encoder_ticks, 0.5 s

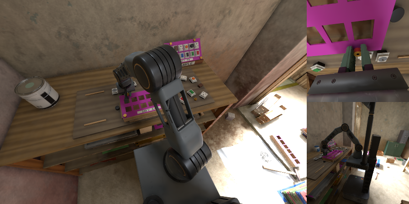R joints -20 31 103 -3 39 -162, 519 159 83, 14 2 -99, -7 100 1, 17. Torso joints 510. Base. Camera 9 145 677, 55 -17 -82, -30 -96 0
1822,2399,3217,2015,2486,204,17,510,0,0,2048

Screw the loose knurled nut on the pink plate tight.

1823,2401,3216,2015,2485,204,32,510,0,0,2048
